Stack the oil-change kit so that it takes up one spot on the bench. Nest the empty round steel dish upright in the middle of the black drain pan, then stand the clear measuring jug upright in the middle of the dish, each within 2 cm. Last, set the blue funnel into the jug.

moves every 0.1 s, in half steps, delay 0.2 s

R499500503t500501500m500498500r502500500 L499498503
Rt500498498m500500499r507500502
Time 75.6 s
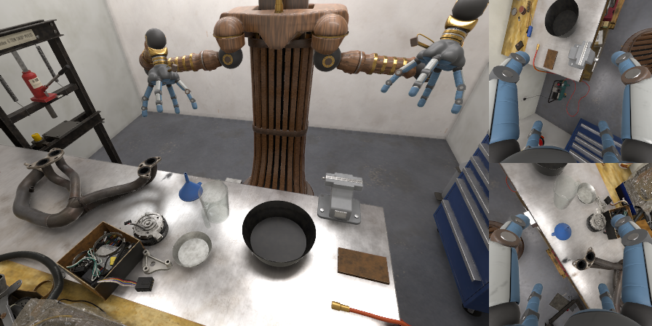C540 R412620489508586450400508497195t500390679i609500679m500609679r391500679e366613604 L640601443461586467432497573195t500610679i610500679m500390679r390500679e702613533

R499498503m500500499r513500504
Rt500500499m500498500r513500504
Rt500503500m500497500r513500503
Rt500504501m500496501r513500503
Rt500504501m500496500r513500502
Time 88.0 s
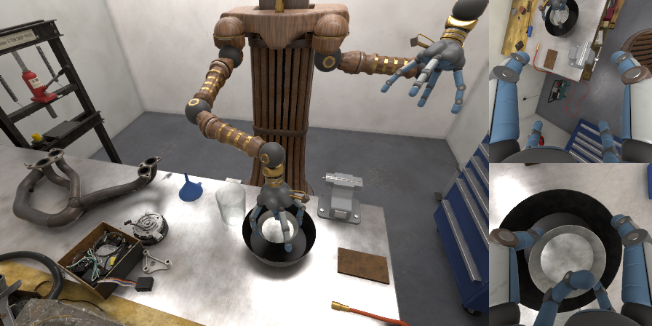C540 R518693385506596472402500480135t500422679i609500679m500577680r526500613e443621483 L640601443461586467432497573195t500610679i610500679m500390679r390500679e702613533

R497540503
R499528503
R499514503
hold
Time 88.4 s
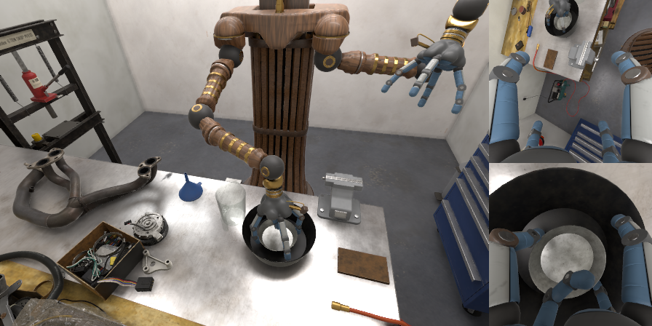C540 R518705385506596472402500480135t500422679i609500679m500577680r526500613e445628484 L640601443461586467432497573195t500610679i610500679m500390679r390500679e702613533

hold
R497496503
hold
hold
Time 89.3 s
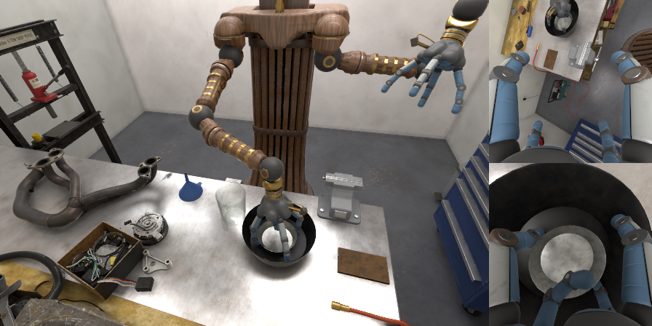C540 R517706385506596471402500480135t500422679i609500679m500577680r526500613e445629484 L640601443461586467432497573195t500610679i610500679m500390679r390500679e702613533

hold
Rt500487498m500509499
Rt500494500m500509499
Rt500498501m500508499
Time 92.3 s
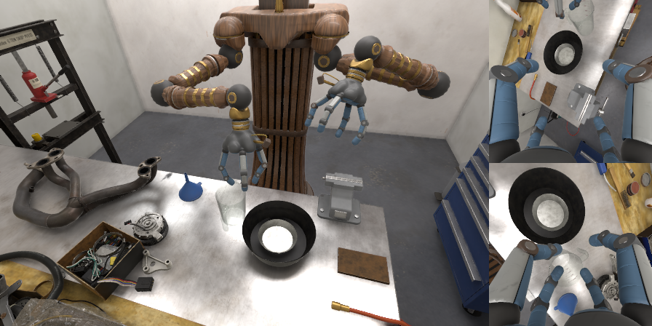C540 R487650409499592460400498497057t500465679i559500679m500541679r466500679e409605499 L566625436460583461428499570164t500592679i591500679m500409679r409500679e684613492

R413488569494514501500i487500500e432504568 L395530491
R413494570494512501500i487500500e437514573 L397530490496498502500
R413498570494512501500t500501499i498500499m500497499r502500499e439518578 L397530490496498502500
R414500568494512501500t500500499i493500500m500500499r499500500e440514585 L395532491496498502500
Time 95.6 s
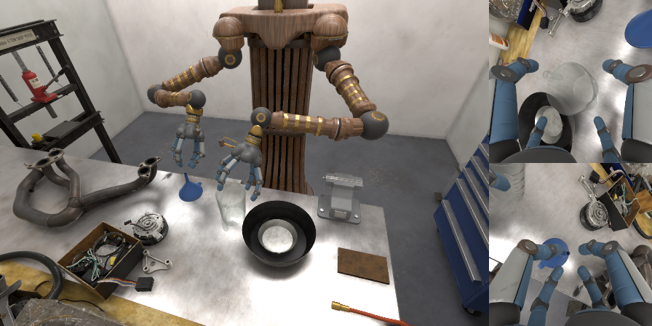C540 R424671459476579443408500538050t500465678i535500679m500535679r465500679e372639574 L479674421459577452424500565164t500592679i591500679m500409679r409500679e611629449

L490526487e487512501
L497514493
hold
hold
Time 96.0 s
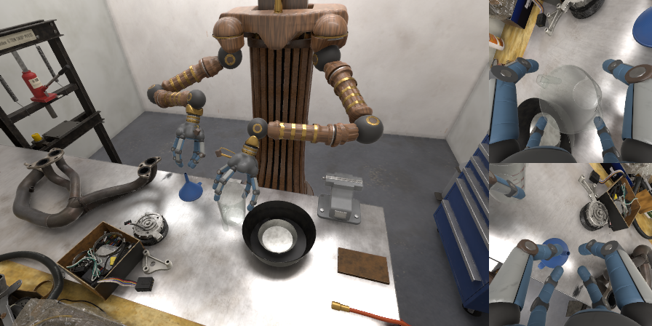C540 R424671459476579443408500538050t500465678i535500679m500535679r465500679e372639574 L475682416459577452424500565164t500592679i591500679m500409679r409500679e608633449

hold
hold
R503498501
L502498504
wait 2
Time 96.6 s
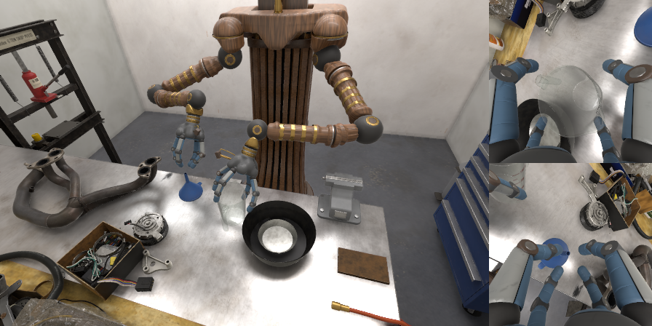C540 R424671459476579443408500538050t500465678i535500679m500535679r465500679e372639574 L475683416459577452424500565164t500592679i591500679m500409679r409500679e608634450

hold
Lt500485502m500510501
hold
Lt500487501m500510501
Lt500492500m500510501
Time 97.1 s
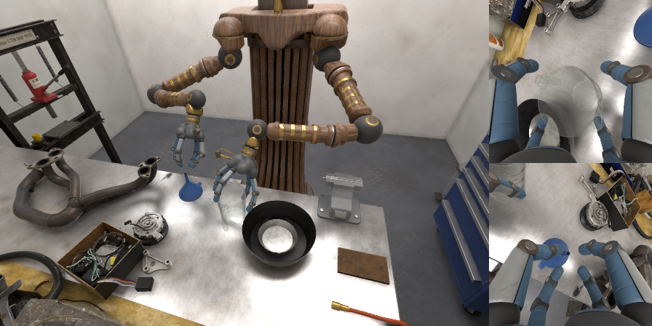C540 R424671459476579443408500538050t500465678i535500679m500535679r465500679e372639574 L475683416459577452424500565150t500583681i591500679m500414680r409500679e608634450

Lt500494499m500510500
Lt500495499m500510500
Lt500496499m500510500
Lt500496499m500510500
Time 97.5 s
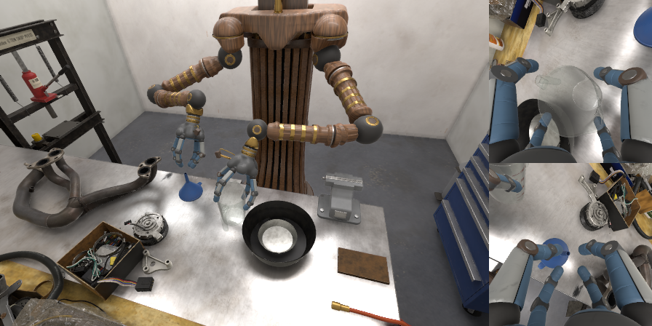C540 R424671459476579443408500538050t500465678i535500679m500535679r465500679e372639574 L475683416459577452424500565126t500572680i591500679m500426680r409500679e608634450

Lt500497499m500510499
Lm500510499
Lt500498499m500509499
Lt500495499m500509499
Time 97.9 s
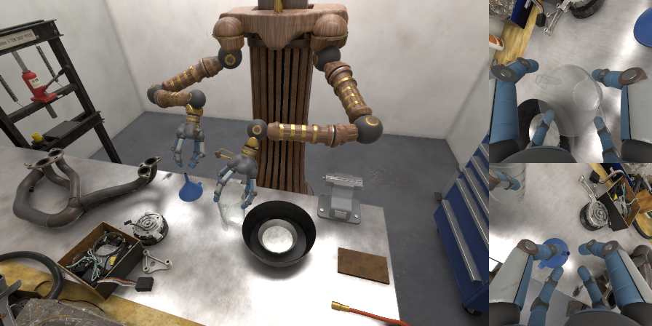C540 R424671459476579443408500538050t500465678i535500679m500535679r465500679e372639574 L475683416459577452424500565113t500568679i591500679m500436680r409500679e608634450

L503494501t500493498m500509498
L503482501t500491498
L501466502t500490499
L502448504t500489499e496470491
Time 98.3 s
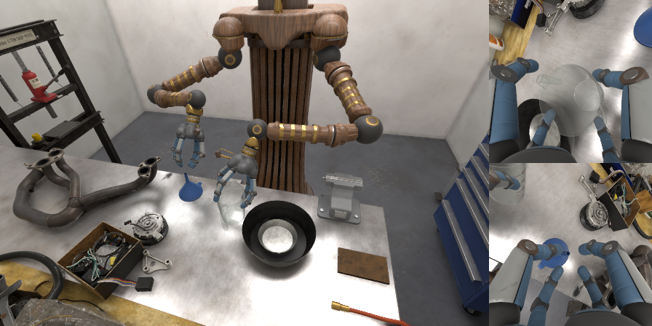C540 R424671459476579443408500538050t500465678i535500679m500535679r465500679e372639574 L475682416459577452424500565111t500569678i591500679m500438680r409500679e608634449

L503434503e497460488
L503426501e492458488
L501430502e495462489
L503444501e492470493
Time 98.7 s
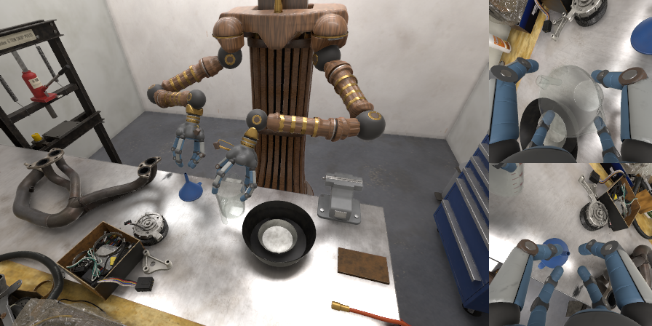C540 R424671459476579443408500538050t500465678i535500679m500535679r465500679e372639574 L475670416459577452424500565110t500566678i591500679m500436680r409500679e608628448

L503462501e496480495
L503480501
hold
hold
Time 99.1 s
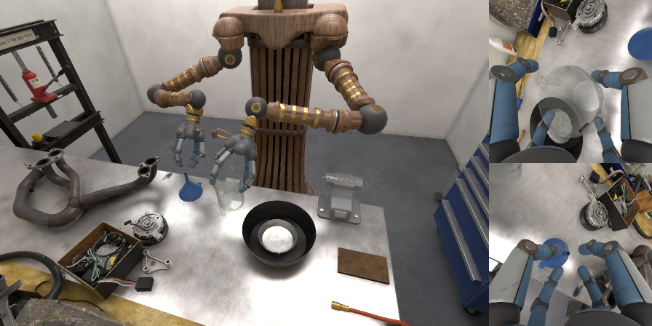C540 R424671459476579443408500538050t500465678i535500679m500535679r465500679e372638574 L475660416459577452424500565110t500566678i591500679m500436680r409500679e607621446

hold
L516490493500498500500
L534482482500494500500
L552474470500490500500e532488503
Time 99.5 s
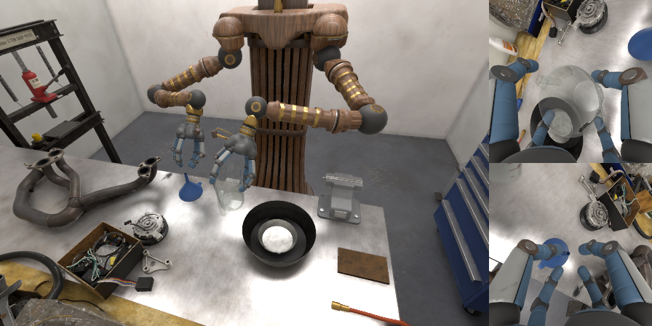C540 R424671459476579443408500538050t500465678i535500679m500535679r465500679e372639574 L475659416459577452424500565110t500566678i591500679m500436680r409500679e607620446

L565470459500486500500e542486505
L576478450500484500500e552490509
L582490447500484500500e554496513
L583496447500484500500e551502514
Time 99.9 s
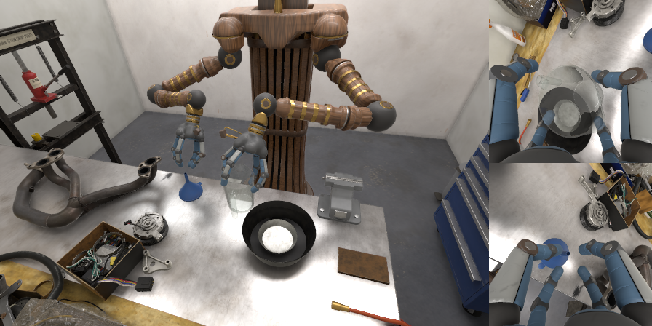C540 R424671459476579443408500538050t500465678i535500679m500535679r465500679e372639574 L487654408463577448419500558110t500566678i591500679m500436680r409500679e614618447

R503498501 L583496445500484500500e549502515
L583500445500484500500e547502516
L580508448500486500500e543508518
L565532459497488499500e534520517
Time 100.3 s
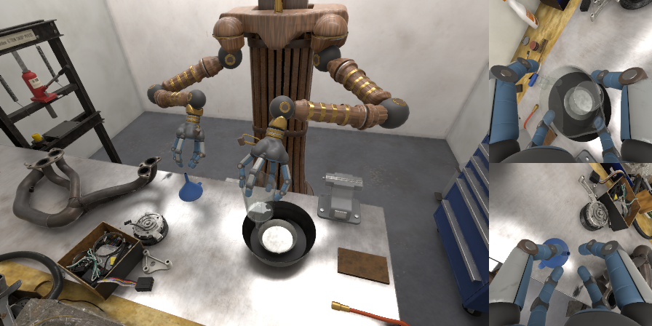C540 R424671459476579443408500538050t500465678i535500679m500535679r465500679e372639574 L505653395470577445412500548110t500566678i591500679m500436680r409500679e626618450

R503500501 L547556472497490499500e520532515
R499516498e513532500 L525572487e508544514
R497536493e525562506 L507576497e501548513
R497548488 L501568502e498540510
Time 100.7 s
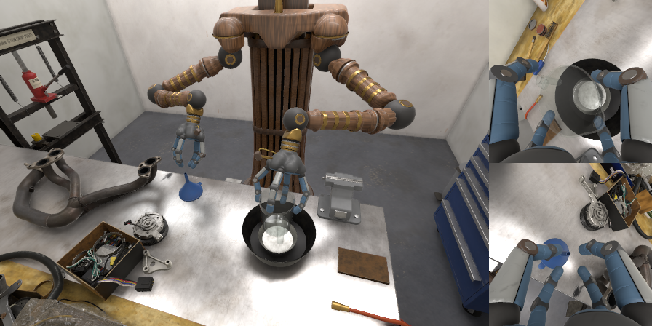C540 R424671459476579443408500538050t500465678i535500679m500535679r465500679e372639574 L517663386475577442409500540110t500566678i591500679m500436680r409500679e635622454

R496550486500500500500 L502552504e497532508
R497546488500498500500 L502538504e496524506
R497540493 L502530504e495518504
R498520496 L503514501
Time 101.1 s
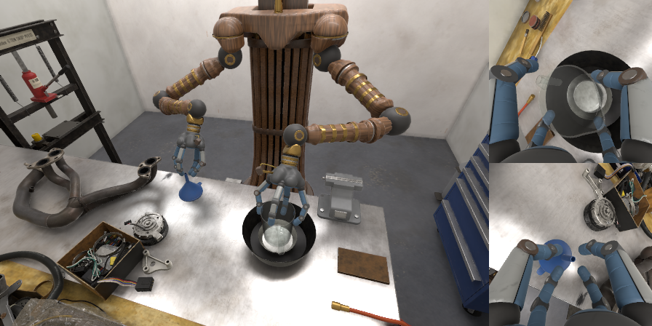C540 R423682456477579443408500538050t500465678i535500679m500535679r465500679e376649576 L517677386475577442409500540110t500566678i591500679m500436680r409500679e635630456

hold
L502498504
hold
hold
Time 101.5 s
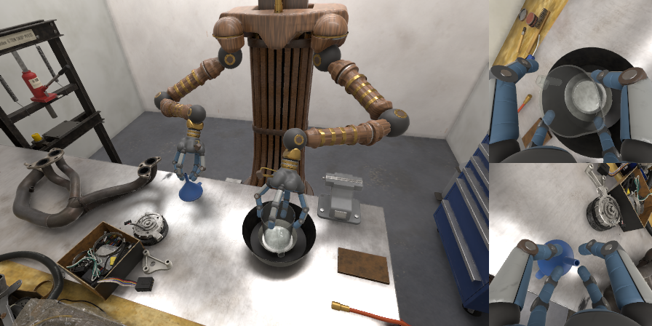C540 R422686455477579443407500538050t500465678i535500679m500535679r465500679e377651577 L518680386475577442409501540110t500566678i591500679m500436680r409500679e635633457

hold
R501498502
R500498504
hold
hold
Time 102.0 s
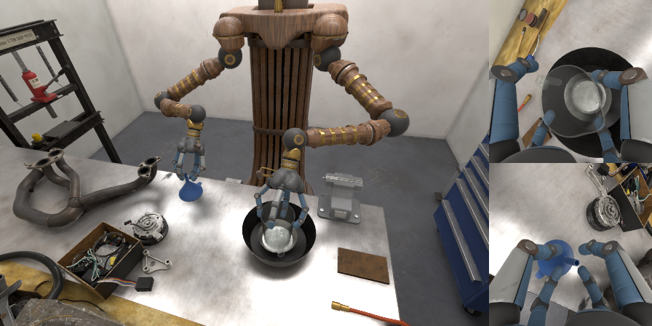C540 R422686455477579443407500538050t500465678i535500679m500535679r465500679e377651577 L517680386475577442409500540110t500566678i591500679m500436680r409500679e635633457

hold
Lt500514500m500490501
hold
Lt500514499
Lt500511499m500490500
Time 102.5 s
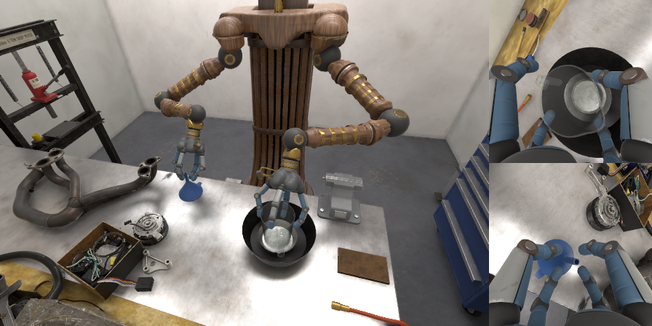C540 R422686455477579443407500538050t500465678i535500679m500535679r465500679e377651577 L517680386475577442409500540114t500568678i591500679m500435680r409500679e635633457

Lt500506501m500490500
Lm500491499
Lt500499501m500493499
Lm500494498
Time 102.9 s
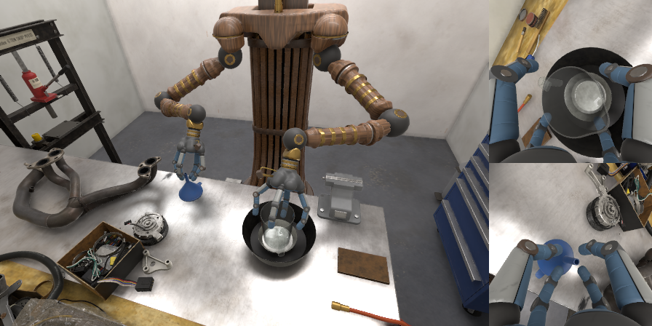C540 R422686455477579443407500538050t500465678i535500679m500535679r465500679e377651577 L517680386475577442409500540145t500585678i591500679m500421681r409500679e635633457

hold
hold
Rt500507502m500495501
hold
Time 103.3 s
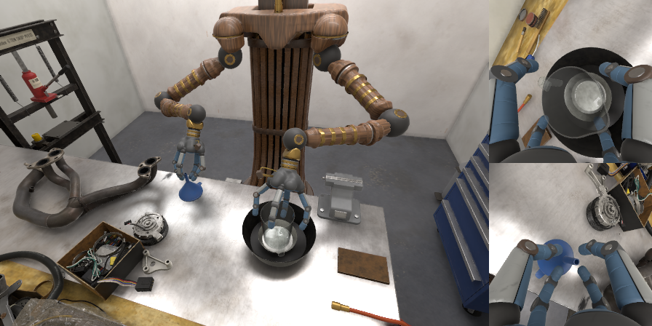C540 R422686455477579443407500538050t500465678i535500679m500535679r465500679e377651577 L517680386475577442409500540151t500585679i591500679m500414679r409500679e635633457

Rt500507501m500495500
Rt500507501m500495500
Rt500508500m500495500
Rt500510499m500495500
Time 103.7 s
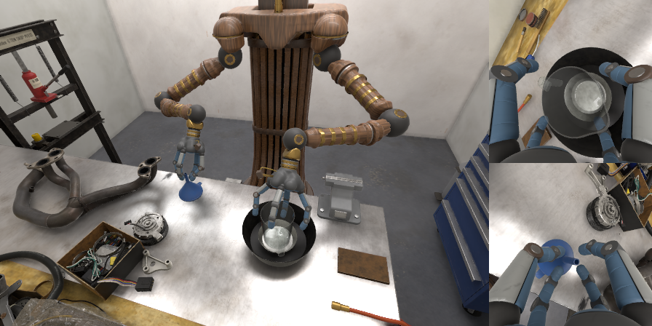C540 R422686455477579443407500538039t500472680i535500679m500530680r465500679e377651577 L517680386475577442409500540152t500585679i591500679m500413679r409500679e635633457

Rt500508498m500495500
Rm500495500
Rm500494499
Rm500493498
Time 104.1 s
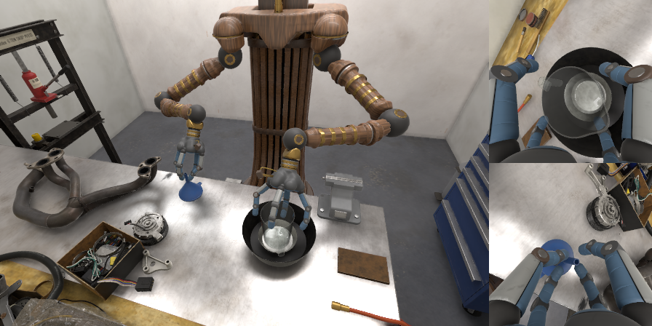C540 R422686455477579443407500538022t500483680i535500679m500525680r465500679e377651577 L517680386475577442409500540152t500585679i591500679m500413679r409500679e635633457

Rm500492498
Rm500492498
R503496501t500502499m500492497 L502496504t500504500i497500500m500498500r503500500
R503478501498500496500t500503499m500491496 L506480513
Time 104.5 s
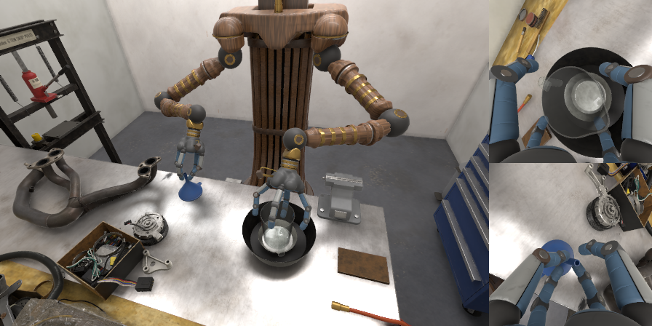C540 R422686455477579443407500538014t500484679i535500679m500518679r465500679e377651577 L517680386475577442409500540152t500585679i591500679m500413679r409500679e635633457

R503458501498500492500t500505498 L511460524
R506436499497500484500t500507497e494488496 L516438535501500502500e517472499
R512422492494500477500t500509495e494488492 L520424544502500504500e525466502
R519428485493500470500t500510494e499498489 L523424545505500515500e538486516
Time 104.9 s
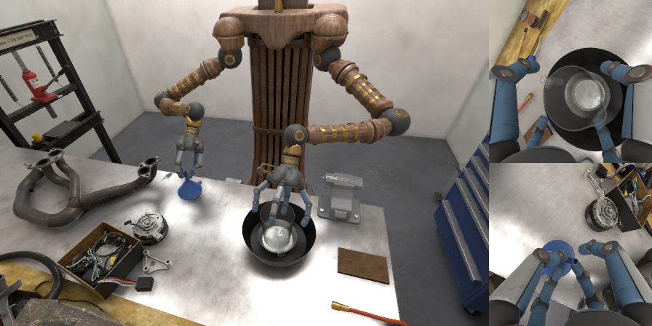C540 R422682455479579443407503538012t500483680i535500679m500515678r465500679e377650577 L518676388475577442409500540157t500588679i589500679m500411679r411500679e637631457

R527442477493500466500e508512488 L521430541506500528500e549512530
R531458472493500466500e514522487 L519440533509500533500e549530539
R533468472493500466500e517530488 L518446529509500535500e546540543
R533472472491500465500e519534489 L517448523509500538500e540544545
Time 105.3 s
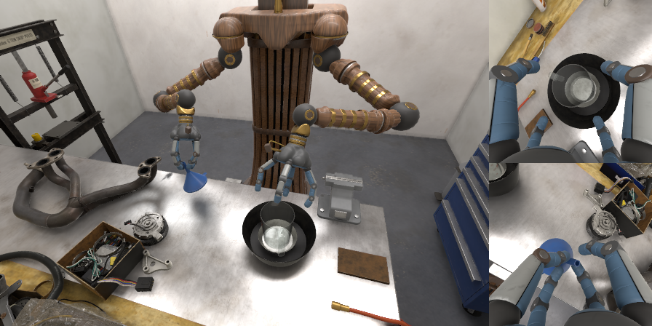C540 R427667451496579439411525537011t500486678i535500679m500517679r465500679e377650576 L522659397466575444409489540158t500588679i589500679m500411679r411500679e646629461

R534474473491500465500e522536490 L515448519509500538500e536546545
R534476473491500467500e525536488 L515446518508500536500e528544542
R533478472491500467500e526538486 L515446513508500536500e520544539
R535478471492500464500e529540487 L512446508508500536500e516544535
